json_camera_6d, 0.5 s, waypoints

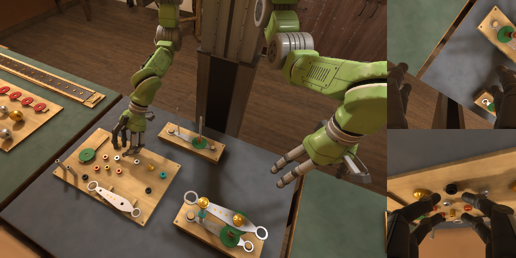R -243 69 760, -38 85 35, 76 51 -40, 31, tips 18 -23 147, 18 23 147, -18 23 147, -18 -23 147. L 273 103 514, -1 63 77, -99 12 -11, 126, tips 18 74 147, 18 -74 147, -18 -74 147, -18 74 147. Base. Camera 1540, 1 -64 -77
{"right": {"position": [-0.243, 0.069, 0.760], "rotation": [0.521, -0.115, 0.846, 0.763, 0.507, -0.401], "gripper": 0.031, "thumb": [0.018, -0.023, 0.147], "index": [0.018, 0.023, 0.147], "middle": [-0.018, 0.023, 0.147], "ring": [-0.018, -0.023, 0.147]}, "left": {"position": [0.273, 0.103, 0.514], "rotation": [0.162, 0.764, -0.625, -0.987, 0.117, -0.113], "gripper": 0.126, "thumb": [0.018, 0.074, 0.147], "index": [0.018, -0.074, 0.147], "middle": [-0.018, -0.074, 0.147], "ring": [-0.018, 0.074, 0.147]}, "base": [0.000, 0.000, 0.000]}

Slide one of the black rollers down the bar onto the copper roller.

{"right": {"position": [-0.243, 0.077, 0.770], "rotation": [0.510, -0.115, 0.853, 0.773, 0.497, -0.395], "gripper": 0.026, "thumb": [0.018, -0.019, 0.147], "index": [0.018, 0.020, 0.147], "middle": [-0.018, 0.020, 0.147], "ring": [-0.018, -0.020, 0.147]}, "left": {"position": [0.273, 0.103, 0.514], "rotation": [0.162, 0.764, -0.625, -0.987, 0.117, -0.113], "gripper": 0.126, "thumb": [0.018, 0.074, 0.147], "index": [0.018, -0.074, 0.147], "middle": [-0.018, -0.074, 0.147], "ring": [-0.018, 0.074, 0.147]}, "base": [-0.001, 0.000, 0.000]}
